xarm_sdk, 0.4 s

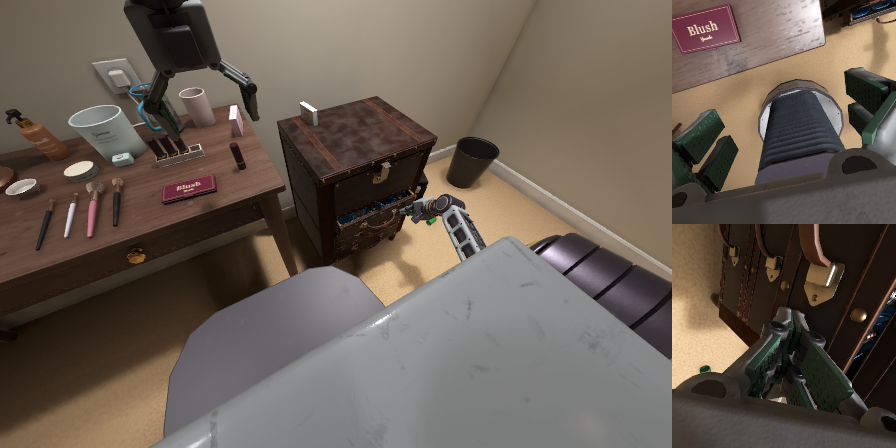R 519 -623 405, 68 4 -73, 74 -2 68, 0. L 506 -34 957, 0 0 -100, 0 -100 0, 112. Camera 90 -38 1151, 54 -29 -79, -48 -88 0
right.set_servo_cartesian([518.7, -622.5, 404.6, 137.3, -2.4, 91.0])
right.set_gripper_position(0)
left.set_servo_cartesian([506.1, -33.8, 957.2, -179.9, 0.2, 0.0])
left.set_gripper_position(850)

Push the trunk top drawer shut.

right.set_servo_cartesian([544.6, -623.2, 405.4, 135.5, -0.2, 90.0])
left.set_servo_cartesian([506.2, -33.9, 957.2, -180.0, 0.2, 0.0])
